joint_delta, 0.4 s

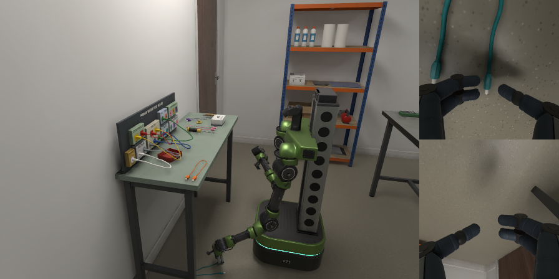R joints 43 -5 136 -53 -115 -99, 250 -518 382, 9 -28 -95, 85 52 -7, 26, tips 0 -22 130, 12 21 131, -12 21 131. L joints 22 5 64 46 -66 87, 466 290 24, -1 -5 -100, 59 -81 3, 26, tips 0 22 129, 12 -21 130, -12 -21 130. Torso joints 33. Base. Camera 154 1718 1544, 23 -90 -37, -97 -25 0

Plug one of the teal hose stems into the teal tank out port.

Rt500500500i500500500m500501500 L503533401526541445501t500500499i500500500m500500500 B500500500
